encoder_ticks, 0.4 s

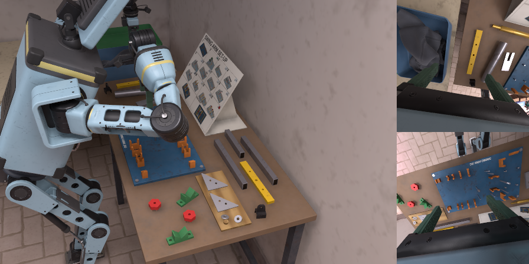R joints 121 38 -57 130 -64 114 -81, 330 -162 270, 0 0 -100, 2 100 0, 106. L joints 114 81 -65 112 98 -110 32, 403 448 210, -1 0 -100, -1 -100 0, 110. Torso joints 395. Base. Camera 92 -1390 1036, 27 76 -60, 95 -32 2
3429,2485,1397,3523,1323,3345,1127,106,3341,2973,1304,3328,3161,801,2408,110,395,0,0,2048

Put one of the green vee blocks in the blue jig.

3546,2694,1232,3575,1331,3246,1262,40,3342,2972,1305,3328,3162,799,2409,110,395,0,0,2048
